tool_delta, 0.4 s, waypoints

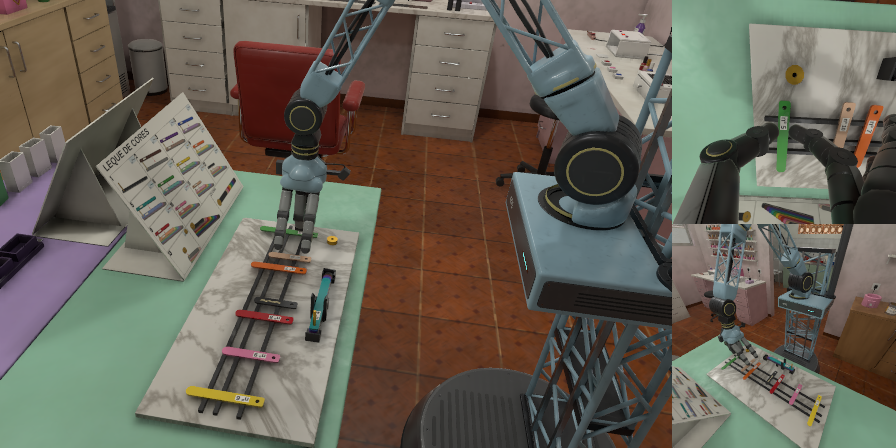R -42 714 1071, 0 100 0, -15 0 -99, 12, tips 0 -19 175, 30 124 157, 0 16 178, -30 125 157. Camera 778, 3 56 83, 100 -5 0

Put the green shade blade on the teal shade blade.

R501503517500500500501t500500500i500500500m500500500r500501500
